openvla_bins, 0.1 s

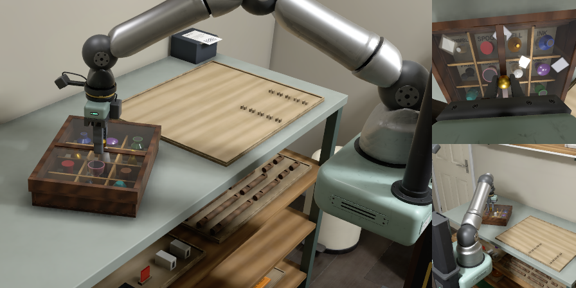R -263 2 1537, -8 87 48, 8 -47 88, 25. Camera 834, 8 -88 -47

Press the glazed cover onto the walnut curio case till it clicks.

128 129 129 128 128 128 0
